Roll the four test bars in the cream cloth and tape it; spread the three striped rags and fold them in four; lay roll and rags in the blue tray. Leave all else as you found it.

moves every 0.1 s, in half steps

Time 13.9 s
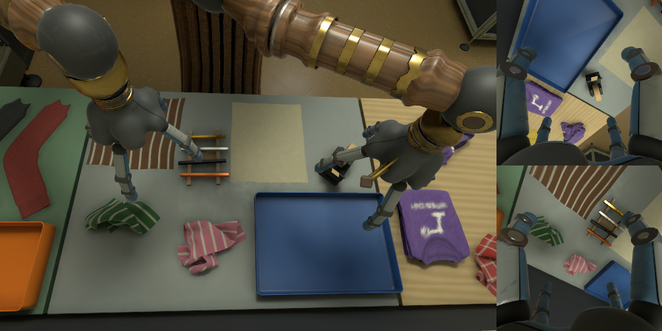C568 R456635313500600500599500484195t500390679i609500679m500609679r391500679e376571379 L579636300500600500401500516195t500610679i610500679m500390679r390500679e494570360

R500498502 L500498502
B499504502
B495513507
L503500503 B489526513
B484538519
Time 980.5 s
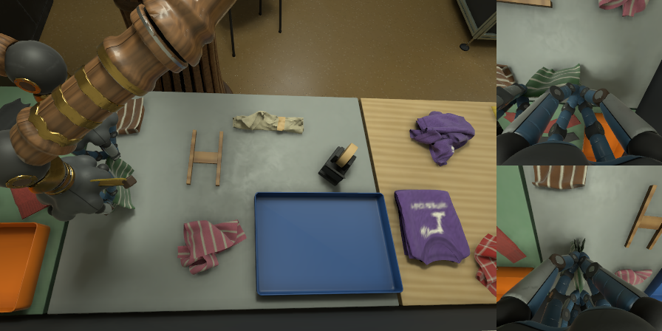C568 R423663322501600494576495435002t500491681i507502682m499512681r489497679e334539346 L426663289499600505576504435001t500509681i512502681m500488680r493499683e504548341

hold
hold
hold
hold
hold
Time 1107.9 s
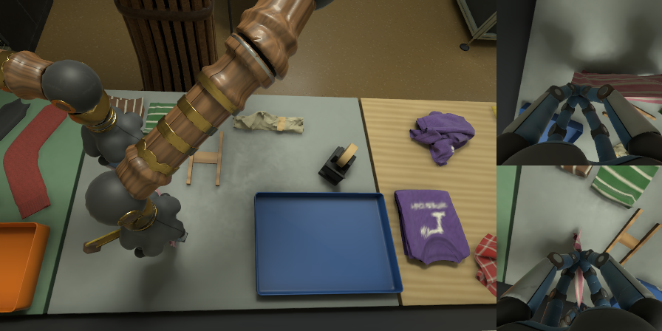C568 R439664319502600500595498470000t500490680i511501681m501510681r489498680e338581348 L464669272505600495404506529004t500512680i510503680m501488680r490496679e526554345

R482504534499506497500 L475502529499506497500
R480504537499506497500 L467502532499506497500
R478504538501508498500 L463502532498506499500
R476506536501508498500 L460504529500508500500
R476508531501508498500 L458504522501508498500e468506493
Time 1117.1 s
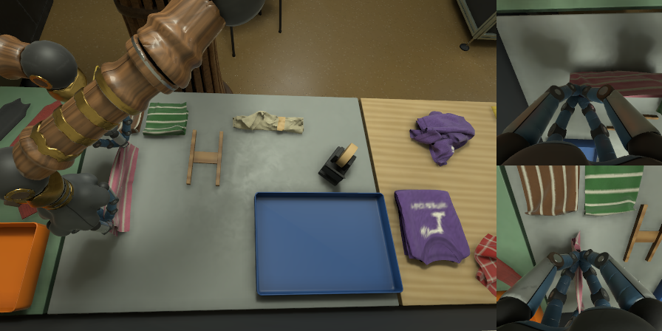C568 R424671335506600499571495429000t500490680i511500681m501510681r489498680e319593362 L424671280503600496429505570004t500512680i510503680m501488680r490496679e500558340

hold
hold
hold
hold
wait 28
R496500500 L496498500
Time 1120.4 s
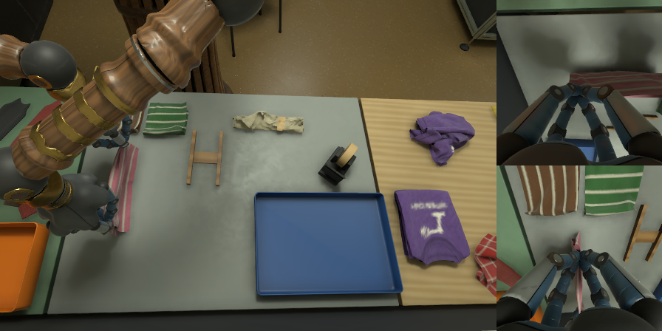C568 R424671335506600499571495429000t500490680i511500681m501510681r489498680e319593363 L424671280503600496429505570004t500512680i510503680m501488680r490496679e499558340

R488500497501500498500 L487500499499500497500
R480500496502500496500 L480500496
R474502496500500496500 L474500496496500498500
R470504494500500496500 L472502495496500498500
R470504494500500496500 L472504495497500497500
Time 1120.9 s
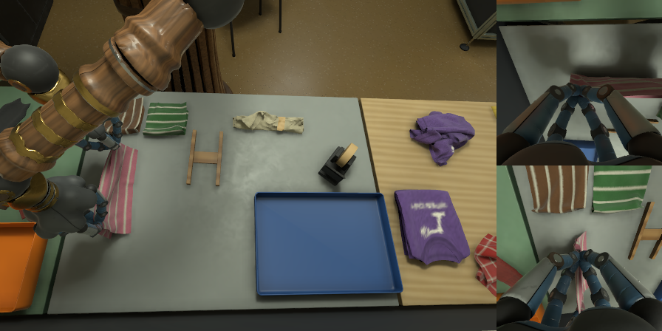C568 R417672333510600500570493429000t500490680i511500681m501510681r489498680e313594367 L418672278505600494429508570004t500512680i510503680m501488680r490496679e493560340

R472504495500500494500 L471504497495500496500
R472506495500500494500 L471506497e452512502
R471510497499500491500e467506527 L473510497495500496500e450512505
R471514497498500488500 L473514497493500495500e448516506
R469520496499500487500 L472520499493500495500
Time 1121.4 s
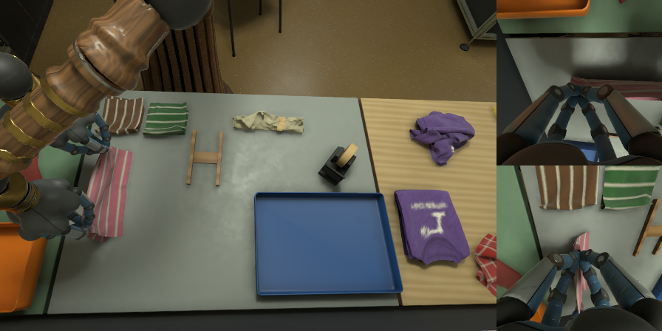C568 R409675331519598499570486430000t500490680i511500681m501510681r489498680e304596375 L409675277510599490429514569004t500512680i510503680m501488680r490496679e481562341

R470528498501500487500 L474528500493500495500
R474528500501500487500 L476528501493500495500
R477528499499500487500 L478528500493500495500
R478530500499500487500 L480530500493500495500
R480532502499500487500 L481530503493500495500
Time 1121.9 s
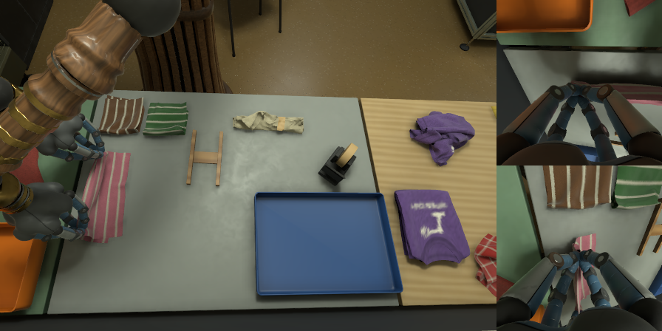C568 R402684331531595500568478430000t500490680i511500681m501510681r489498680e296602388 L403684276515598486430521568004t500512680i510503680m501488680r490496679e469569344

R481532503499500487500 L483532504
R482534501501500487500 L484530502494500498500
R484532502500500489500 L485532505494500498500
R487528501500500489500 L488528504494502498500
R490524502499500491500 L492522503
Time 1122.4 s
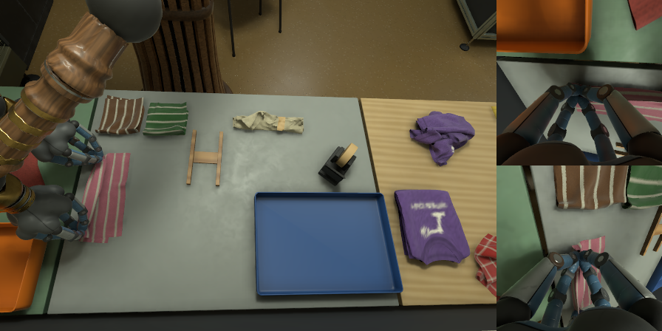C568 R398692330541591500565471430000t500490680i511500681m501510681r489498680e293609399 L399692276517597482431525568004t500512680i510503680m501488680r490496679e460577349

R492518503 L494514504496500498500
R497508503499500497500 L498506504
hold
hold
hold
hold
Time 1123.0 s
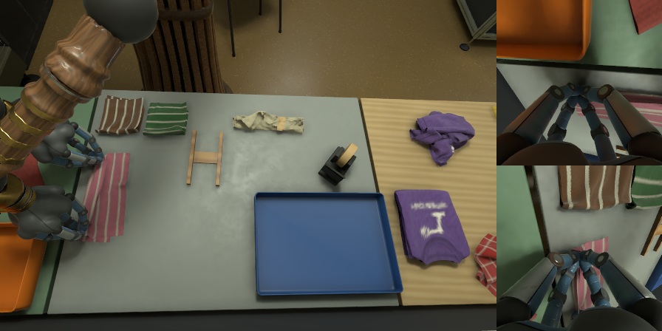C568 R397694330543590500564469430000t500490680i511500681m501510681r489498680e293611401 L398694276518597481431526567004t500512680i510503680m501488680r490496679e457579350

R504488502500500504500 L504488502502500501500
R504478502501500509500e500480474 L504476502504500502500e494490498
R506468502500500511500e500472468 L504466502505500504500e503482493
R506462502501500513500 L504462502504500506500e515482491
R507458503500500515500 L507458503506500507500e515482489
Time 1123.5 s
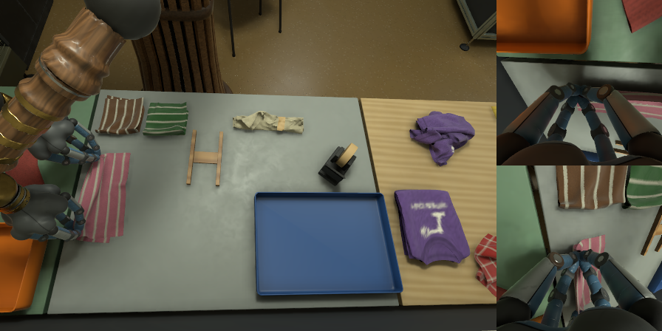C568 R398688330536593500566474430000t500490680i511500681m501510681r489498680e292605395 L398688276516597484430522568004t500512680i510503680m501488680r490496679e461574348

R506458502500500515500 L506456500506500507500
R506458502501500513500 L506456500506500507500
R506460502501500513500 L505460504507500505500
R507460503499500513500 L506460502505500504500
R506462502500500511500 L504462502503500503500
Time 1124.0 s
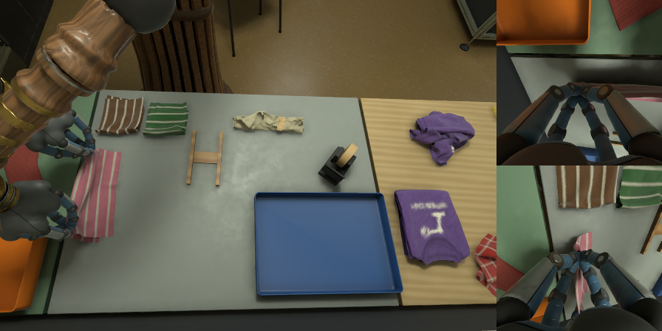C568 R398678330524597499569483430000t500490680i511500681m501510681r489498680e294597387 L399677276510599489429515569004t500512680i510503680m501488680r490496679e468567344

R507462505501500509500 L506462502
R506462502501500509500 L505460504503500503500
R507462503501500509500 L505460504e506482496
R507464505501500509500 L507464503504500502500e501482498
R506466502500500511500 L506466502504500502500
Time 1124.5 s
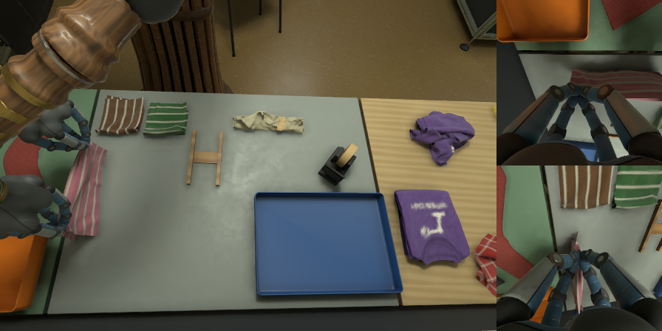C568 R399668331516599500570488429000t500490680i511500681m501510681r489498680e296591380 L399668276508599491429513570004t500512680i510503680m501488680r490496679e472561342

R506472502500500511500e518470466 L505470504505500504500
R507480505501500513500 L506478502505500504500
R505486504500500515500 L506486500505500504500
R506492502500500511500 L504492502
R504498502500500506500 L504496502501498503500
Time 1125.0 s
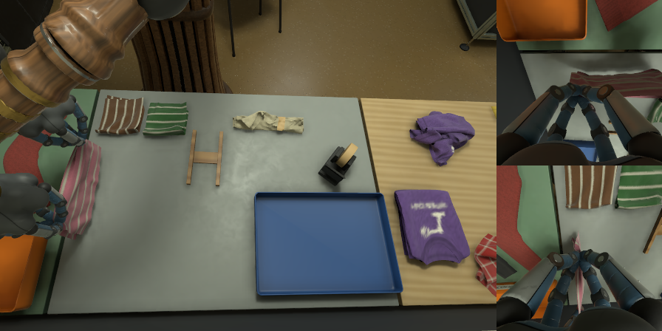C568 R400663331506600499571496429000t500490680i511500681m501510681r489498680e301584372 L400663277505600494429508570004t500512680i510503680m501488680r490496679e475559342

R507504503500500506500 L507502503502500505500
R514508504501500509500 L514508504505500509500
R523516503501500509500 L523516503504500510500
R529522503500500506500 L530522502504500510500
R531522504500500506500 L532522502503500508500
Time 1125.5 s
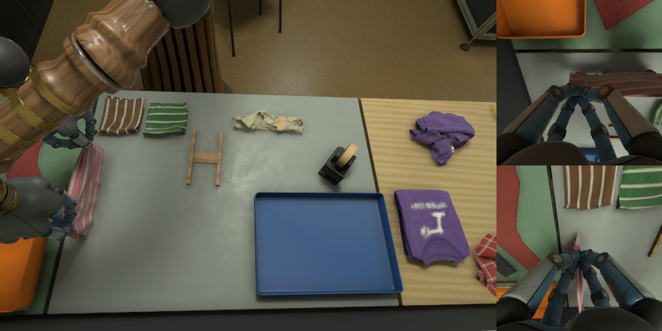C568 R403666331499600500571500429000t500490680i511500681m501510681r489498680e307585367 L403666277499600497428501570004t500512680i510503680m501488680r490496679e482562341

R531520504500500506500 L532520502503500508500
R533516503499500508500 L531516504502500510500e534512501
R533512503500500511500 L535512504501500509500e538512498
R535510504500500511500 L536508502500500511500e545512501
R538510503501500509500 L538510503500500511500
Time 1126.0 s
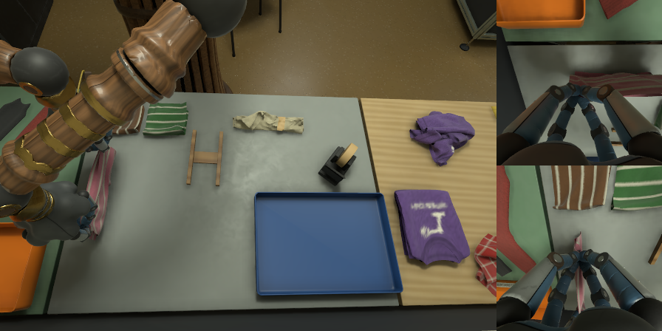C568 R412672331491600500570507429000t500490680i511500681m501510681r489498680e319587359 L412671277490600500429493570004t500512680i510503680m501488680r490496679e494565341

R538508503499500508500 L539508501500500511500
R538512503499500508500 L538512503501500509500
R538512503500500511500e557500472 L538512503501500509500
R538514503500500511500 L538514503500500511500
R540516504500500511500 L540518504499500513500
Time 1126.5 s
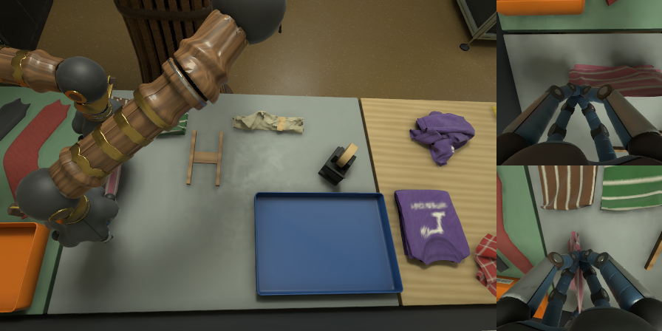C568 R422675331482598500570513429000t500490680i511500681m501510681r489498680e334588352 L422675277481598500430487570004t500512680i510503680m501488680r490496679e508568342

R540518504500500511500 L540518502500500511500
R540520504500498511500 L539518501500500511500e535524510
R538520503498500510500 L538520503500500511500
R536522502498500510500 L536522502500500511500
R534522501500500511500 L533522503500500511500
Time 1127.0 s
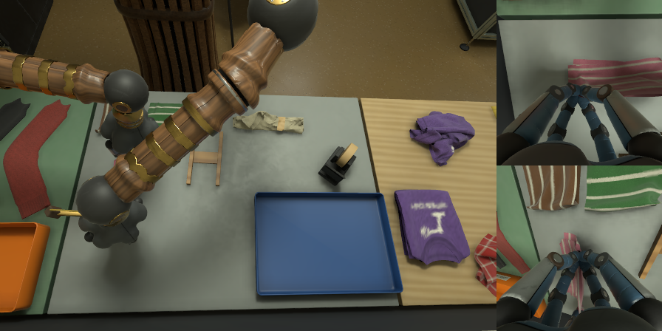C568 R431680331473596500568519429000t500490680i511500681m501510681r489498680e351591348 L431680277472596500431481570004t500512680i510503680m501488680r490496679e521574346

R533524503500500511500e567504491 L533522503500500511500
R533524503498500510500 L533524503500500511500
R532522502498500510500 L532524502499500513500
R529522503500500511500 L530524502500500511500
R528522501499500508500 L530522502501500509500
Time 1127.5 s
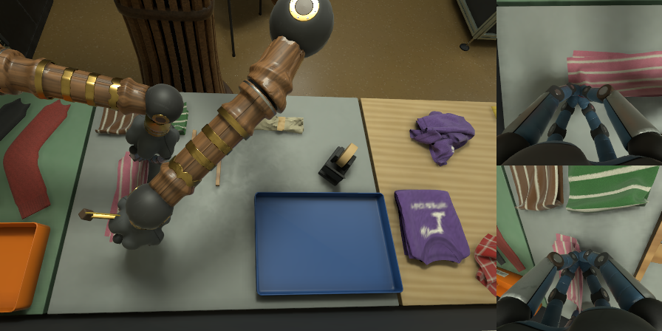C568 R440688331462593500565527429000t500490680i510500681m501510681r489498680e368593347 L441688277462592500434473570004t500512680i510503680m501488680r490496679e530583351

R527522503500500506500 L527520503499500508500e514528514
R525520502500498506500 L527520503500500506500e510524513
R524518504500498506500 L523518501500500506500e504524510
R518514503498500506500 L519514501500498506500
R514510502498500504500 L514510504
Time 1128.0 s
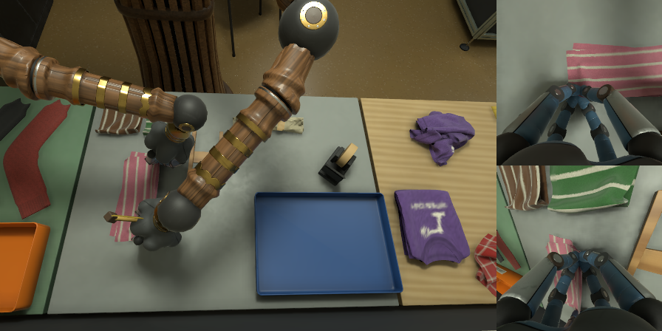C568 R447693332457590500564531430000t500490680i510500680m501510681r489498680e381595348 L447693277456590500436469570004t500512680i510503680m501488680r490496679e535589355

L506504502499500502500
R499500502
hold
L499498502
hold
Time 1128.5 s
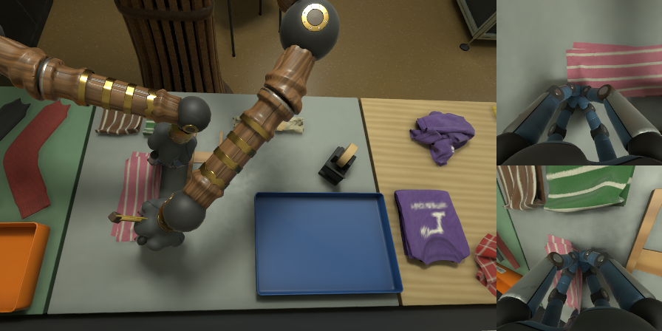C568 R448694331456590500564531430000t500490680i510500680m501510681r489498680e383596348 L448694277454589499436468570004t500512680i510503680m501488680r490496679e536590356

hold
L497498503
R497498501
hold
hold
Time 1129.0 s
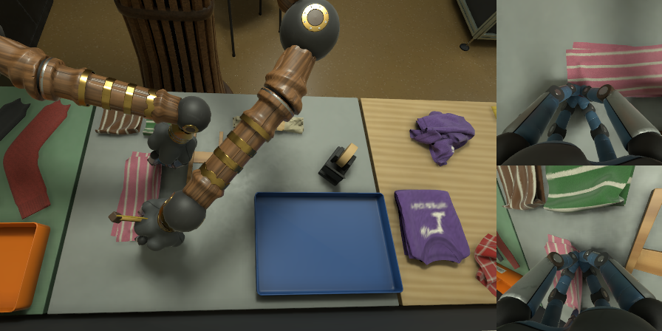C568 R448694331456590500564531430000t500490680i510500680m501510681r489498680e383596348 L448694277454589499436468570004t500512680i510503680m501488680r490496679e536590356

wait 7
Ri462500471m499462471r537502472 Lr534504474
Rt500517487i474500481m499476482r525502481 Lt500484488i476497481m499525481r522504482
R499496502499500497500t500493497i504500496m499504495r494502497 L499496502501500498500t500508498i503497495m499495497r493504498
R499494502t500477499i522500500m499522500r478502501 L499494502t500520499i524497499m499478500r475504500
R497494501499500497500t500474501i528500500m499528500r473502500 L498492504499502497500t500524501i525496501m499477501
R498494504t500479501m500525501r477501501 L498492504500502496500t500519501i525498503m499477501r477501502
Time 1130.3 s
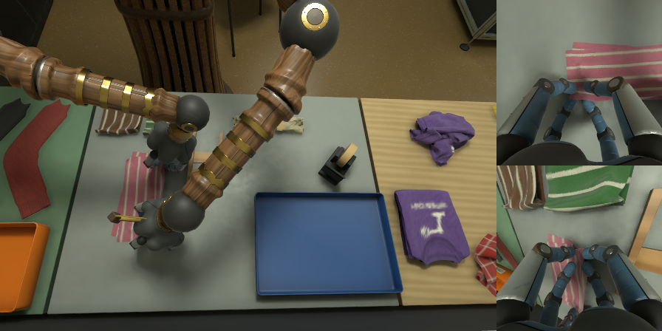C568 R448693331457590499564530429036t500471679i526500679m500526679r473500679e381595348 L448694277455590500436469570037t500529678i527500677m500473679r473500678e536589356

R499492502501500498500t500491500i512500500m500512500r489500500 L501492503500500496500i512500501m499489500r489500501
R499490502502500496500i504500500r497500500 L501490503500500496500i505500501
R501486503499500491500 L502484501497504492500t500500501m500499500
R503478503499500487500 L502478501496506488500
R503470503500500485500t500501500e468488493 L506470500497508486500t500499500i499500500
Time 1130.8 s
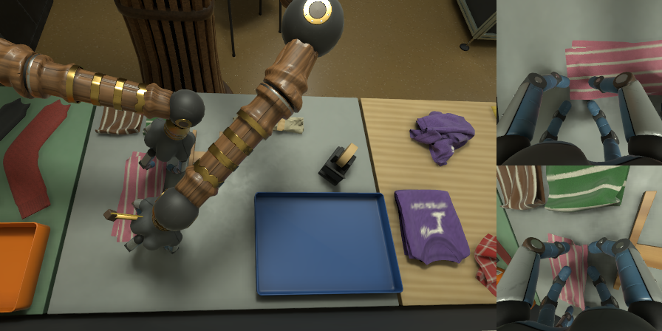C568 R449690331463593499566526430056t500462679i538500679m500538679r462500679e377595348 L450691277461592499436474572056t500538679i539500679m500462679r462500679e536584354

R505464504500500485500e468486493 L508464501498508484500
R505468504502500486500e471490497 L510468502497508486500
R503474503501500487500 L510474502496508488500
R497482503500500489500 L510482502496518490500
R493488501500500489500 L507488503496530490500
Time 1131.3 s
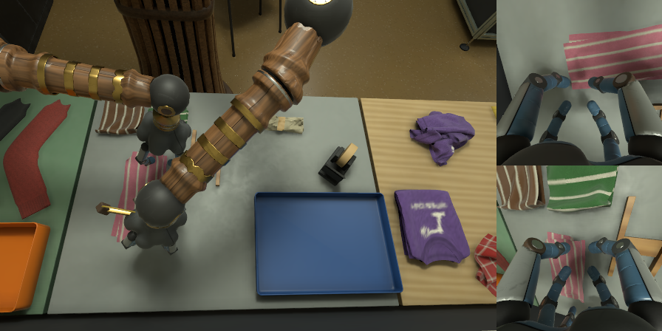C568 R451683332474597499569518430055t500463679i538500679m500538679r462500679e368592347 L453684277473596499441484579056t500537679i538500679m500462679r462500679e535576351

R487490501502500490500 L510490502495532491500e482490490
R480490500501502492500 L509490504494530493500
R476492501499500493500 L510492508496528494500
R472494499499500493500 L511492509496524494500
R470494498500500494500 L511492509496522494500
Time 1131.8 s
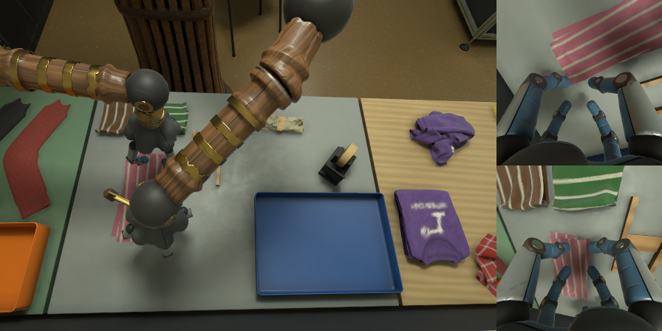C568 R447681331481598499570512430055t500463679i538500679m500538679r462500679e357593348 L456682278479598502463490592056t500537679i538500679m500462679r462500679e534573350

R468492498500500494500 L511492509496522494500
R464494498500500494500 L511492511496520494500
R462494497e458496506 L512494512498518495500e496492498
R462496497502500496500e460494507 L510494513497518497500e499492497
R463496495500500496500e459496511 L508494512495518496500
